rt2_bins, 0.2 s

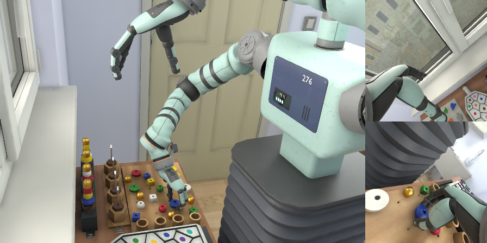R 311 -143 23, 0 0 -100, -31 95 0, 29, tips 13 18 105, 20 59 105, 5 59 105. L 482 83 530, 0 0 -100, -100 0 0, 81, tips 13 10 103, 18 -89 104, 3 -90 105. Base. Camera 637 590 705, -36 -82 -45, -93 37 8

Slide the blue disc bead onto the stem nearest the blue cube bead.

0 128 128 128 128 128 128 214 128 133 126 127 127 127 128 126 127 128 128 128 128 128 128 0 128 128 128 128 128 128 128 128 128 128 128 128
